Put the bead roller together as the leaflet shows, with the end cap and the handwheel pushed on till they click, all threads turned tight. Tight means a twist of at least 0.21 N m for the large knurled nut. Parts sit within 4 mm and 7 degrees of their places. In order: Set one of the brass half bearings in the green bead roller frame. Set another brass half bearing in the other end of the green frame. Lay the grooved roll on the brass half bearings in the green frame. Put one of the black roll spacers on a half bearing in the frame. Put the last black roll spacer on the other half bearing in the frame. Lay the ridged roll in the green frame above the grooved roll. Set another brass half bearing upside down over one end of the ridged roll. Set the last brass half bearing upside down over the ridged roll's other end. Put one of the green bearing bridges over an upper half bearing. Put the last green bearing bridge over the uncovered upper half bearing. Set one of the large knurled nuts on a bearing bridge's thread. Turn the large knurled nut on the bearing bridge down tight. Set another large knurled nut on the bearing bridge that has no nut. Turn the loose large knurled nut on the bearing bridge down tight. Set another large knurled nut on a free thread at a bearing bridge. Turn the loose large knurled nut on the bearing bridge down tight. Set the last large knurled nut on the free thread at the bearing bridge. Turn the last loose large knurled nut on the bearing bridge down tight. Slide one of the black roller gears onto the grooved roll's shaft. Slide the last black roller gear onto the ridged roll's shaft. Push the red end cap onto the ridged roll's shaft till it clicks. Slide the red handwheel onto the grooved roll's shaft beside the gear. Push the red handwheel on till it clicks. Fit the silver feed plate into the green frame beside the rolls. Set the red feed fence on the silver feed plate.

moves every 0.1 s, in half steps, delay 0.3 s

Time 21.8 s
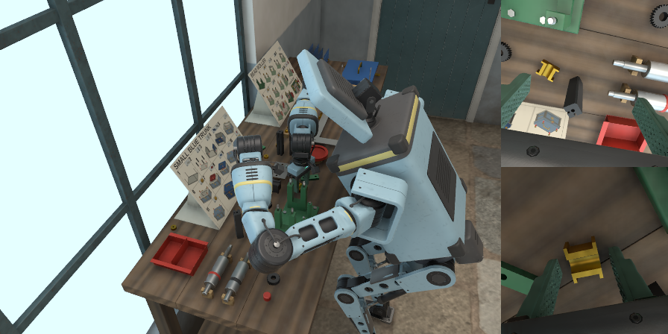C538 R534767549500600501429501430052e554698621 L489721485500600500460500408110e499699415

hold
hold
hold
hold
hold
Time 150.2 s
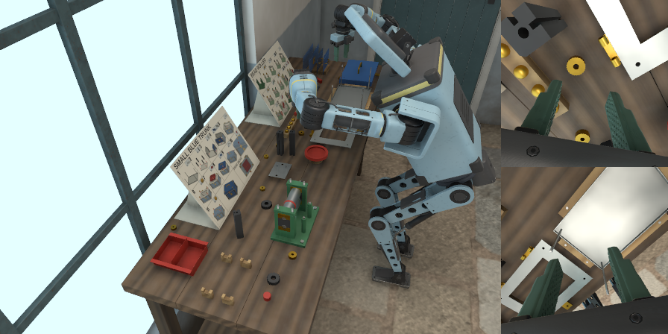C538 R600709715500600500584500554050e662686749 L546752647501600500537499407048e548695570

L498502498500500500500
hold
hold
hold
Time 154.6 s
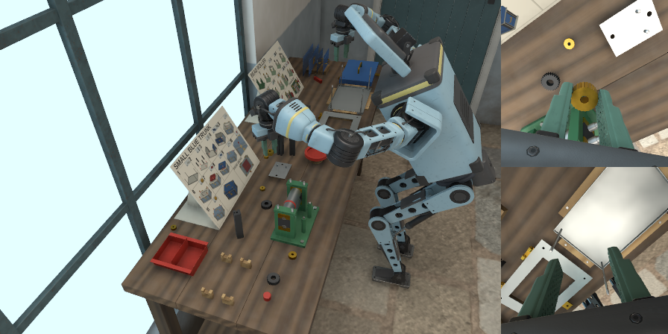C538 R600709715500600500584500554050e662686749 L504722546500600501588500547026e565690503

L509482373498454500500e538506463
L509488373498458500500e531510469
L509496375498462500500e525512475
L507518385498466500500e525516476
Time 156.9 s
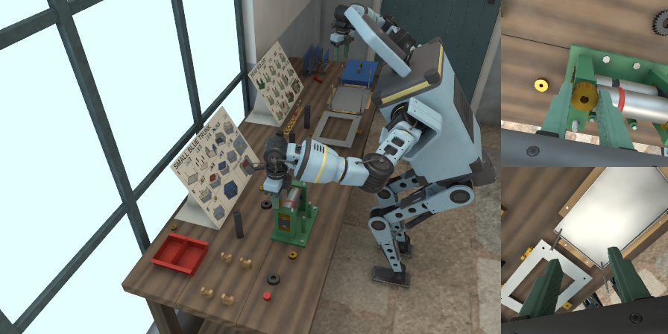C538 R600709715500600500584500554050e662686749 L507731491499600501540500592026e582699485

hold
hold
L500502500500548500500
L500502500500594500500
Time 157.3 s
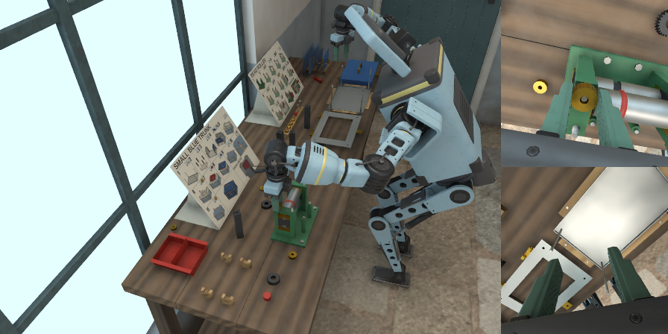C538 R600709715500600500584500554050e662686749 L507733491499600501540500592026e582700485

L500502500498612500500
L500502500498614500500
L500502500500616500500
L500502500500614500500e504496501
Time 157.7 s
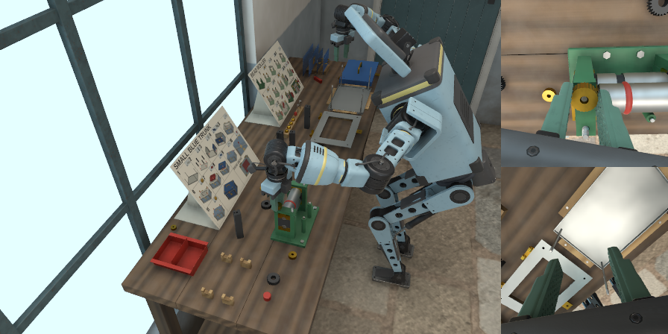C538 R601709715500600500584500554050e662686749 L507733491499600501575500566026e582700485

L500502500498614500500
L498502500500614500500
L498502500500614500500
L498502500500616500500
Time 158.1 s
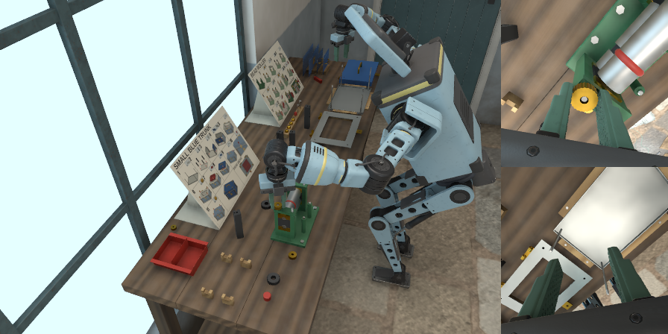C538 R601709715500600500584500554050e662686749 L507733491499600501599501486026e582700485

L498502500500616502500
L498502500500614502500
Re500502500 L498502502498614500500e502494500
L498502502498616500500
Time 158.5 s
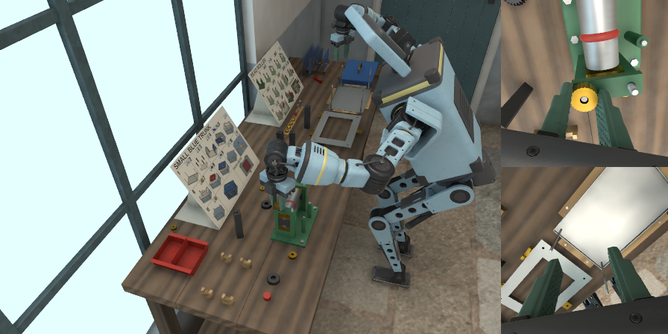C538 R601709715500600500584500554050e662686749 L508733491499600501555501416026e582701484

L498502502500616500500
L498502502500614500500
L498502502500614502500
L498502502500616502500
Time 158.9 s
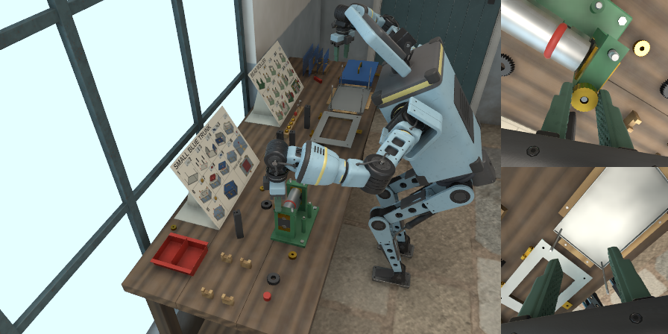C538 R601709715500600500584500554050e662686749 L508733491499600501473500404026e582700484

L498502502500616500500
L498502502500614500500
Re500500498 L497502504500614502500e502494498
L497502504500616502500
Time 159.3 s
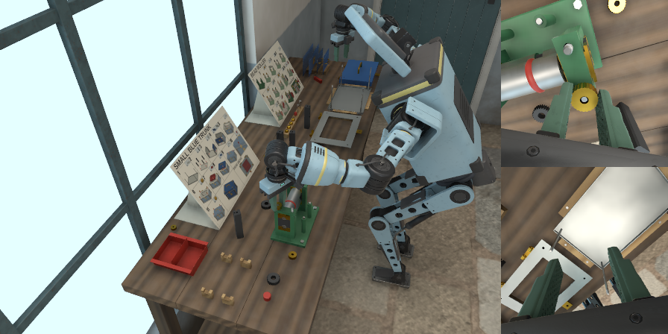C538 R601709715500600500584500554050e662686749 L508733491499600501410499457026e582701485

L500502502500616502500
L500502502500614500500
L500502502500614500500
L500502502500616500500
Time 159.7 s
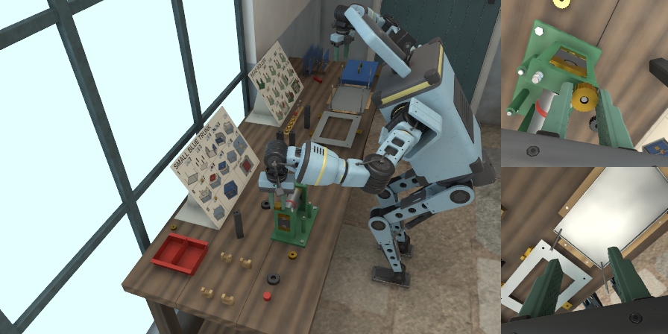C538 R601709715500600500584500554050e662686749 L507733491499600501408499540026e582700485

L500502502500614500500
L500502502500580500500
L500502502500536500500
hold
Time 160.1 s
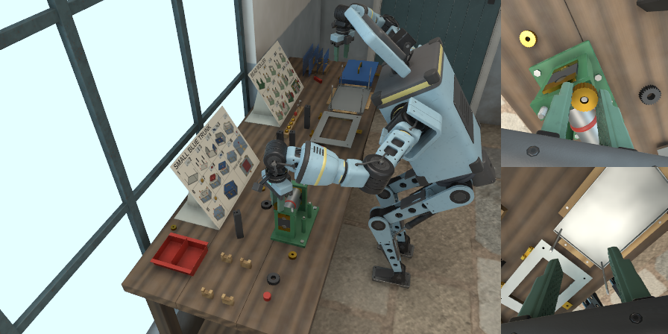C538 R600709715500600500584500554050e662686749 L507733491499600501470499595026e582700485

hold
L500500500500500500500
hold
hold
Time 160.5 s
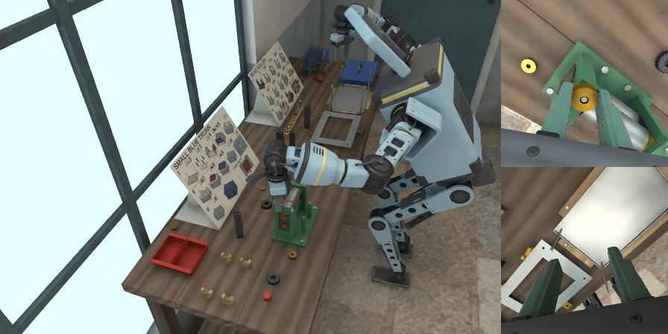C538 R601709715500600500584500554050e662686749 L507733491499600501496499600026e582701485

hold
hold
L500500500500500500510
L500500500500500500508
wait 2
L500500500500476500500
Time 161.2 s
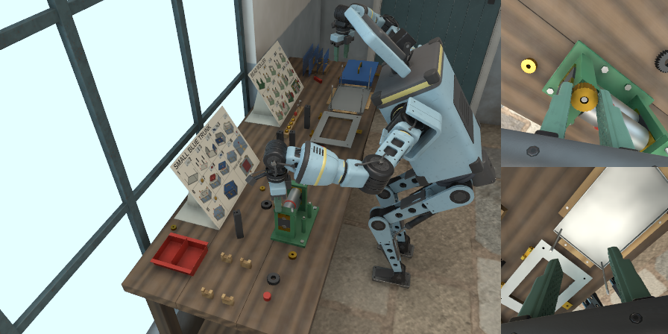C538 R600709715500600500584500554050e662686749 L507733491499600501497499600036e582701485

L500502500500436500500
L500502500500408500500
L500502500500394500500
L500500502500388500500
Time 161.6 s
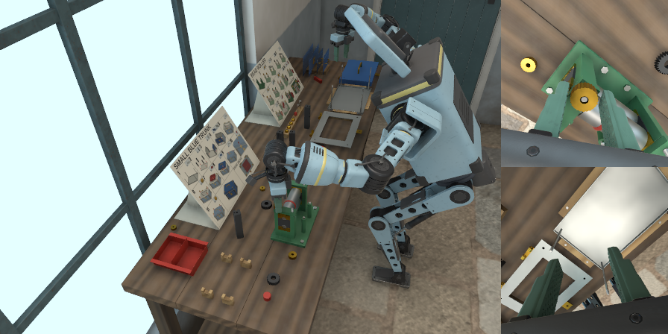C538 R600709715500600500584500554050e662686749 L507733491499600501490499599034e582701485

L500500500500386500500
L500500500500386500500
L500500500500386500500
L500500500500386500500e504496501
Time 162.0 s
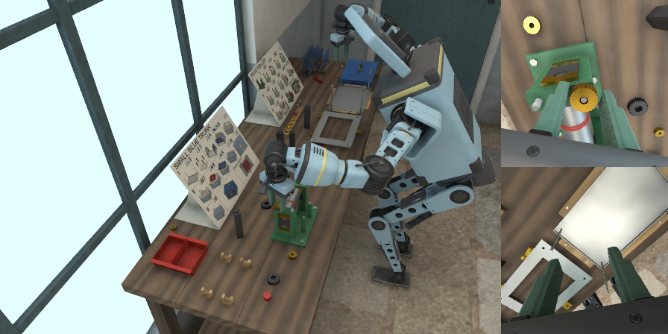C538 R600709715500600500584500554050e662686749 L507734491499600501418498557034e582701485

L500500500502386500500
L500500502502386500500
L502502500500386500500
L500500500500386500500
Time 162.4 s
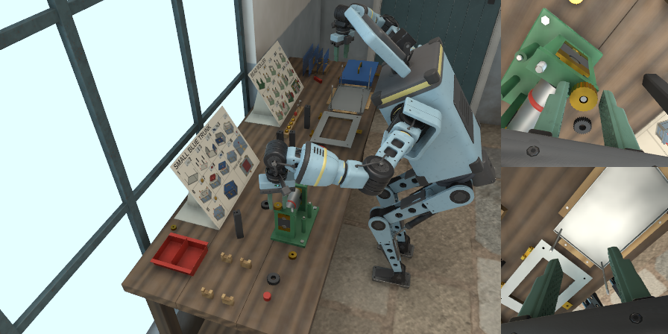C538 R600709715500600500584500554050e662686749 L507734491498600501403499476034e582701485

L500500500502384500500
L500500500502384500500
Re500500498 L500500500500386500500e500494500
L500500500500386500500
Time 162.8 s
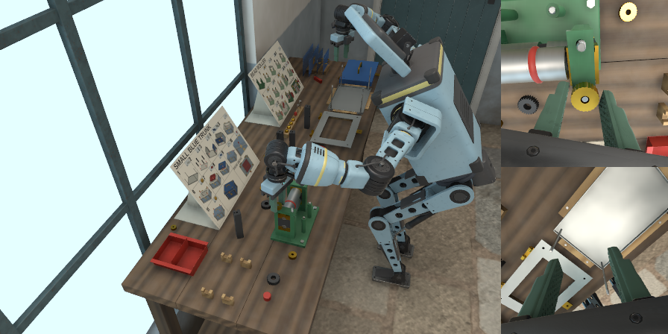C538 R600709715500600500584500554050e662686749 L507734491498600501454500411034e582702484

L500498500502386500500
L500500500502386498500
L500500500500386500500
L500500500500384500500
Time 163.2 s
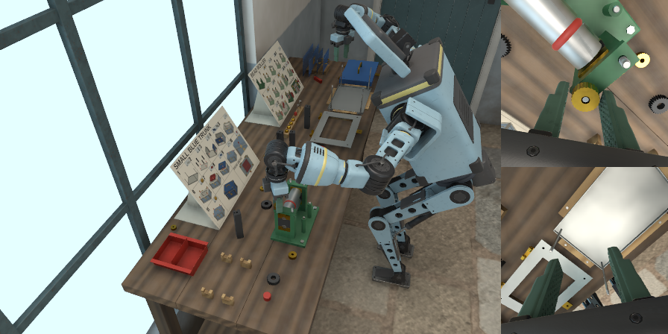C538 R600709715500600500584500554050e662686749 L507734491498600500537501407034e582701485

L500500500502384500500
L500500500502386500500e500496502
L500500500500386500500
L500500502500386500500
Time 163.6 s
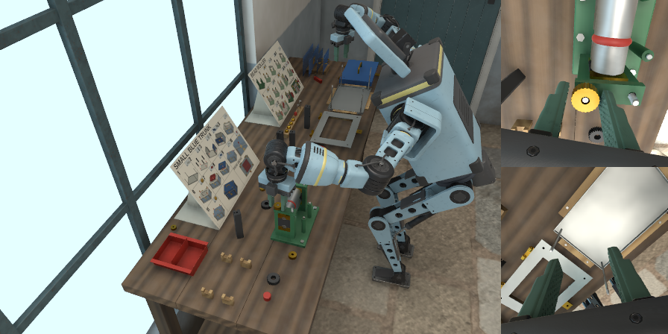C538 R600709715500600500584500554050e662686749 L507734491499600500595501468034e582702485

L500500500500386500500
L500500500500386500500
L500500500500390500500
L500500500500428500500
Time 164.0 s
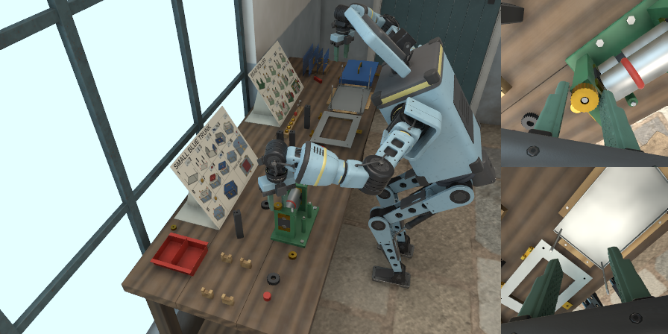C538 R600709715500600500584500554050e662686749 L507734491499600501587501550034e582701485

L500500500500472500482
hold
hold
hold
